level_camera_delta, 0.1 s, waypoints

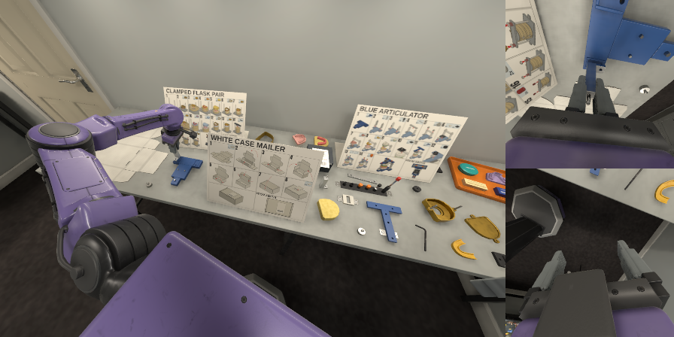R 521 420 35, 0 100 0, 96 0 27, 94. L -378 583 579, -30 95 8, -23 1 -97, 17. Base. Head 29 52. Camera 674, 0 79 62, 100 0 0

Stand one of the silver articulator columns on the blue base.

R500500501499499499500 L500501499500501500483 B500500501 E497500
